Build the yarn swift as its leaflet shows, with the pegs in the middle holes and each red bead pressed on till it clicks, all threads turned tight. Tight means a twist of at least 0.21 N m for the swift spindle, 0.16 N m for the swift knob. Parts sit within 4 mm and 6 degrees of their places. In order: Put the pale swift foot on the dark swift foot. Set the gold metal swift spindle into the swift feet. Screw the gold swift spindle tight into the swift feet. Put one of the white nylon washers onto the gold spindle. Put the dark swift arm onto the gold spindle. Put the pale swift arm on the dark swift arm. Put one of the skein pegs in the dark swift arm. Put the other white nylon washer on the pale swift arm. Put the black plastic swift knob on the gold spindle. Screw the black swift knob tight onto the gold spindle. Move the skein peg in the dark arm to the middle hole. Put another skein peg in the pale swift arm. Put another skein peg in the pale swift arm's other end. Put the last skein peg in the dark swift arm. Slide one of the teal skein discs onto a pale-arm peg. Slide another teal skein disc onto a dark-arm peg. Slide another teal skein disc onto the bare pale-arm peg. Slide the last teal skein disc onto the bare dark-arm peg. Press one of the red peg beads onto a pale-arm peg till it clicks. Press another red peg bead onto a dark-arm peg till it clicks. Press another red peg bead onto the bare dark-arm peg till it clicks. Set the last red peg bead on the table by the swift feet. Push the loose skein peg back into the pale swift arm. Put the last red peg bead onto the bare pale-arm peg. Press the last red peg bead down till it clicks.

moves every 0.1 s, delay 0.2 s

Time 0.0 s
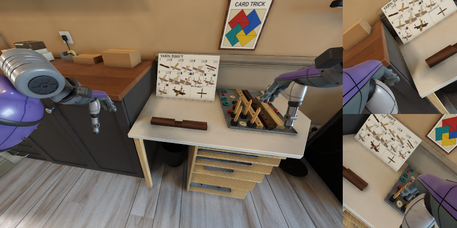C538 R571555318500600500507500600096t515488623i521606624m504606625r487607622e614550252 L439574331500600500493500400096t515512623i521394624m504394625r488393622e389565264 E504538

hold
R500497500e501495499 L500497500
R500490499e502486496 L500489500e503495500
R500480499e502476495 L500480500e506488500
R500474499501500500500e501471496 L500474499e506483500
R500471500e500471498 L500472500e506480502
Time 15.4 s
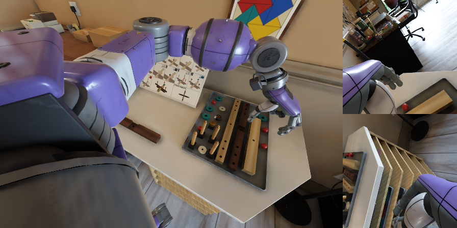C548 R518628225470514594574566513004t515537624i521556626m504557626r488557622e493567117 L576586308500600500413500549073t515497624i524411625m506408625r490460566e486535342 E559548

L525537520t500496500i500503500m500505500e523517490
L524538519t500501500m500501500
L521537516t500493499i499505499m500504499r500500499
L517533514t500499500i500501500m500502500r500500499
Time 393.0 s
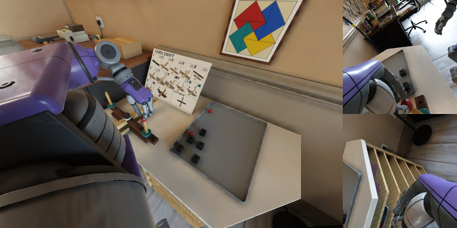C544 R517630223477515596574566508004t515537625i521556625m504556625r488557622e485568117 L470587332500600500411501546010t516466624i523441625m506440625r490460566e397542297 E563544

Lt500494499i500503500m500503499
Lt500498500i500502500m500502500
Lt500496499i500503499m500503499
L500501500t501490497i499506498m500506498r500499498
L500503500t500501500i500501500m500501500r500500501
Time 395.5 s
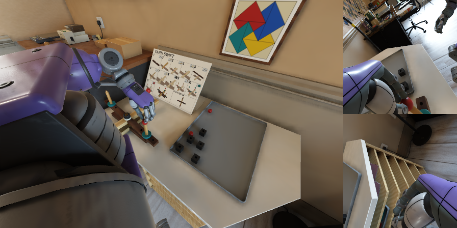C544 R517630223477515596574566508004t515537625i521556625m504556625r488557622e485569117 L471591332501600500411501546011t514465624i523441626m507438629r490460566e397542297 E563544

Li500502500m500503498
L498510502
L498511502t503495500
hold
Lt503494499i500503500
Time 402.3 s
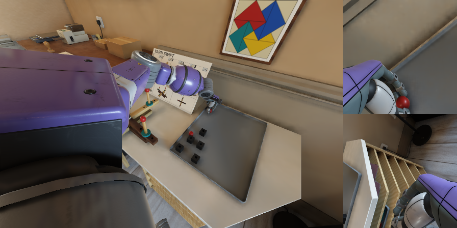C544 R517630223477515596574566508004t515537625i521556625m504556625r488557622e485568117 L557628385500600500432500426019t515472625i524438626m507438626r490460566e475548344 E563544

Lt501491497i499505498m499502498r500500497
Lt501488497
Lm500503499r500500497
Li499506498m500504499r500500497
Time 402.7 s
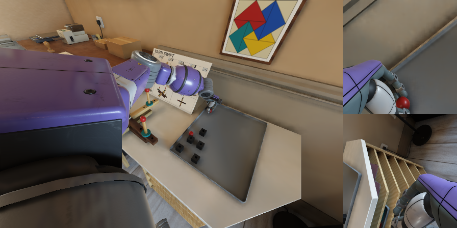C544 R517630223477515596574566508004t515537625i521556625m504556625r488557622e485568117 L557628385500600500432500426018t515472624i524439626m506439625r490460565e475548344 E563544

Lt501491498r500500497
Li498507498r500500497
hold
L500499500m500503499r500499497
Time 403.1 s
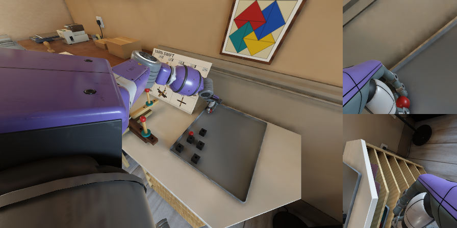C544 R517630223477515596574566508004t515537625i521556625m504556625r488557622e485568117 L557628385500600500432500426017t515471624i525439626m506439625r490460561e475548344 E563544

L500493500
L501485499
L503475494500502500500r500499498
L506467488500505500500
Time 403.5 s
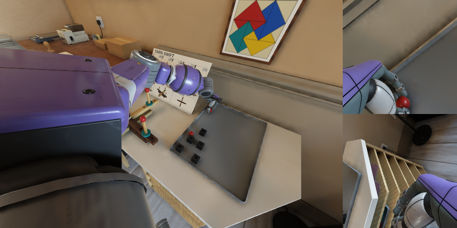C544 R517630223477515596574566508004t515537625i521556625m504556625r488557622e485568117 L557626385500600500432500426017t515471624i524439626m506439625r490459558e475547345 E563544

L510463479500508500500e492484502
L514463471499511500500e494484501
L517465465500514500500e498486501
L518466461500515500500
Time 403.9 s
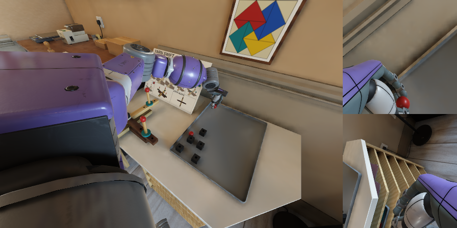C544 R517630223477515596574566508004t515537625i521556625m504556625r488557622e485568117 L560613378500600500426500432017t515471624i524439626m506439625r490458556e472543345 E563544

L518469459500516501500
L519468460499516500500
L521469458499516500500
L520471458499516500500
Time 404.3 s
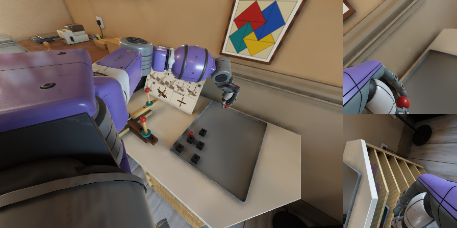C544 R517630223477515596574566508004t515537625i521556625m504556625r488557622e485568117 L568597360500600501412500452017t515471624i524439626m506439625r490458556e472537346 E563544

L520473458500516500500e515489499
L520475457500516500500
L520477459500516500500
L518480463499515500500
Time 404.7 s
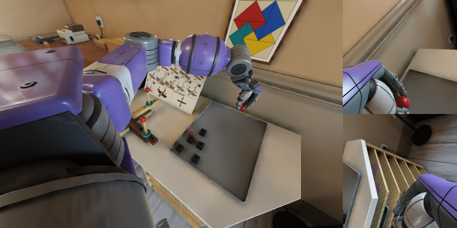C544 R517630223477515596574566508004t515537625i521556625m504556625r488557622e485568117 L575587345500600501405500470017t515471624i524439626m506439625r490458556e476534345 E563544

L513486473499511501500
L508491482500507500500
L504496492500503500500
L501498497
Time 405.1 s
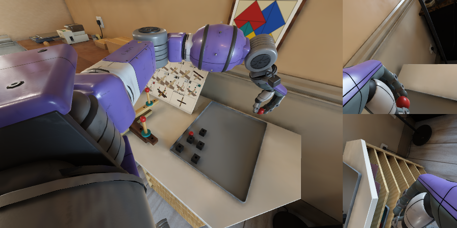C544 R517630223477515596574566508004t515537625i521556625m504556625r488557622e485568117 L582580331500600500401500489017t515471624i524439626m506439625r490458556e484532344 E563544

hold
hold
hold
B500501502
B499502509
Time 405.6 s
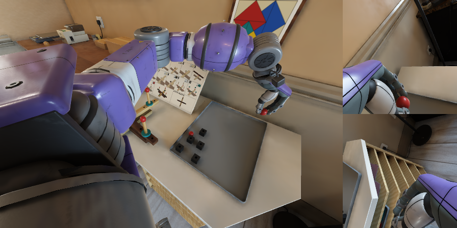C544 R517630223477515596574566508004t515537625i521556625m504556625r488557622e485568117 L582579330500600500400500490017t515471624i524439626m506439625r490458556e485531344 E563544

B498504519
B498507531
L500500500 B497509540
B497511549
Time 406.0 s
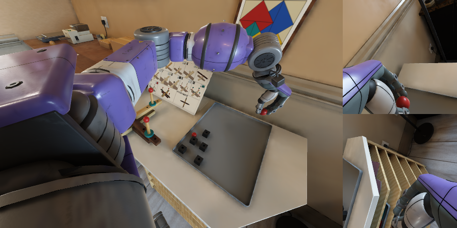C544 R517630223477515596574566508004t515537625i521556625m504556625r488557622e484568117 L582579330500600500401500490017t515471624i524439626m506439625r490458556e486531344 E563544

B496512557
B495514566
B494515571
B494517576
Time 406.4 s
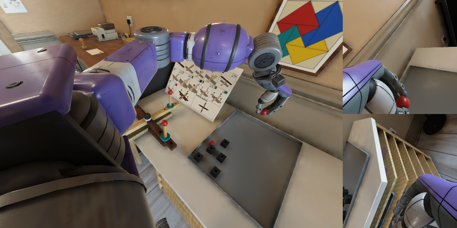C544 R517630223477515596574566508004t515537625i521556625m504556625r488557622e483568116 L582579330500600500401500490017t515471624i524439626m506439625r490458556e488531343 E563544

B494517580
B493518583
B493518584
B493518584
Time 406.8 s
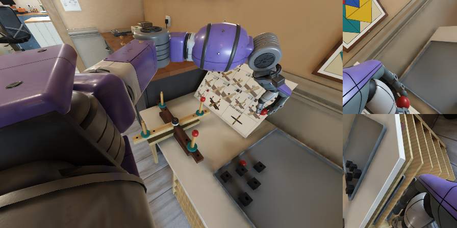C544 R517630223477515596574566508004t515537625i521556625m504556625r488557622e482568116 L582579330500600500401500490017t515471624i524439626m506439625r490458556e489531343 E563544

B493518583
B494517581
B494516576
B495515570
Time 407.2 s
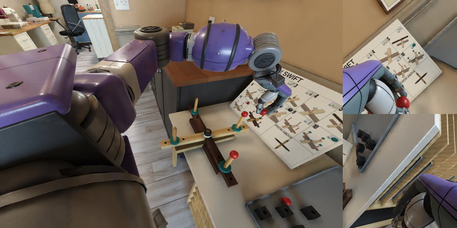C544 R517630223477515596574566508004t515537625i521556625m504556625r488557622e482568116 L582579330500600500401500490017t515471624i524439626m506439625r490458556e489531343 E563544

B495514565
B496513557
B496511549
B497508538
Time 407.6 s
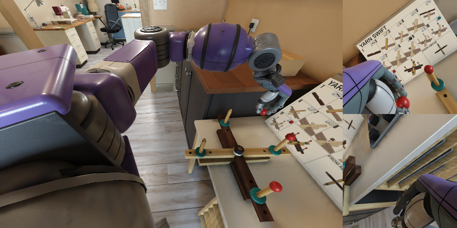C544 R517630223477515596574566508004t515537625i521556625m504556625r488557622e483568116 L582579330500600500401500490017t515471624i524439626m506439625r490458556e488531343 E563544

B498506529
B499504518
hold
hold
